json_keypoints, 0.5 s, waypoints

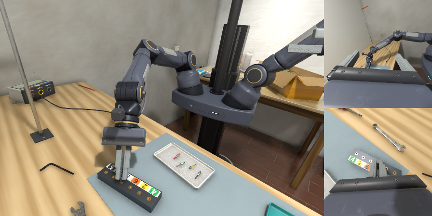R 775 -14 48, 53 35 -77, 55 -83 0, 6. L 456 279 389, 27 -96 -7, -92 -23 -32, 110. Camera 994 224 405, -77 -46 -45, -54 84 7
{"right": {"points": [711.7, -56.5, 140.3, 768.2, -3.2, 47.8, 782.6, -25.1, 47.8]}, "left": {"points": [424.1, 394.7, 397.1, 396.6, 264.2, 368.1, 516.0, 294.6, 409.5]}}

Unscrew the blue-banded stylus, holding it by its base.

{"right": {"points": [734.8, -81.7, 139.5, 765.6, -9.4, 48.0, 787.5, -23.4, 48.0]}, "left": {"points": [424.1, 395.2, 396.9, 396.6, 264.7, 367.9, 516.0, 295.1, 409.4]}}
